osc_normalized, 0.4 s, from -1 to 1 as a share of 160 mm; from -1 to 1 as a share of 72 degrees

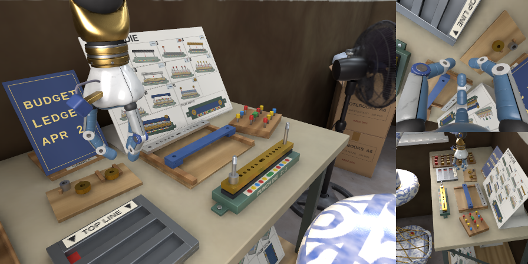R 528 131 903, 0 -1 -100, 100 10 0, 28, tips 0 -22 146, 19 11 146, -19 10 147. Base. Camera 158 301 1126, 65 -61 -44, -69 -72 -2

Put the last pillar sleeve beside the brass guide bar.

[0.402, 0.352, -0.197, -0.001, 0.000, -0.043, 0.61, 0.000, 0.000, 0.000, 0.000, 0.000, 0.000, 0.000, 0.000, 0.000, 0.000, 0.000, 0.000]
